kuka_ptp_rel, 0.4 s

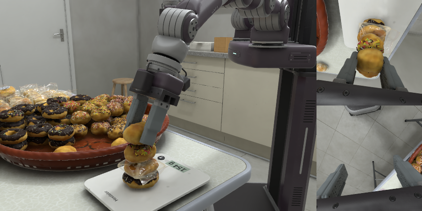R joints -29 20 10 95 0 55 29, 414 12 288, 0 0 -100, 0 100 0, 94. L joints 56 78 -6 46 9 37 -17, 456 732 124, 32 30 -90, -70 72 -1, 45. Torso joints 696. Camera 387 1231 318, 6 -96 -26, -100 -6 0

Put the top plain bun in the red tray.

R: PTP_REL {A1 0.04, A2 -0.03, A3 0.02, A4 0.04, A5 0.02, A6 -0.03, A7 -0.05}
L: PTP_REL {A1 -0.55, A2 -2.13, A3 0.30, A4 1.84, A5 0.02, A6 -0.23, A7 0.29}
L: GRIP(44.6)
